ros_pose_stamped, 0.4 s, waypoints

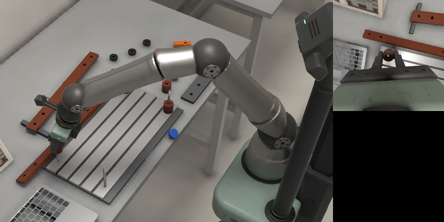R 569 375 92, 33 11 -94, 32 -95 0, 31. Base. Camera -190 1128 1349, 32 -60 -73, -85 -52 5
pose: {position: {x: 0.5693, y: 0.3753, z: 0.0921}, orientation: {x: -0.971, y: -0.162, z: -0.173, w: 0.030}}
gripper: {position: 0.0313}
base: {forward: 0.0000, left: 0.0000, turn_left: 0.000}

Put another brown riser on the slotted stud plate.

pose: {position: {x: 0.5695, y: 0.3750, z: 0.0405}, orientation: {x: -0.971, y: -0.162, z: -0.174, w: 0.029}}
gripper: {position: 0.0253}
base: {forward: 0.0000, left: 0.0002, turn_left: 0.000}
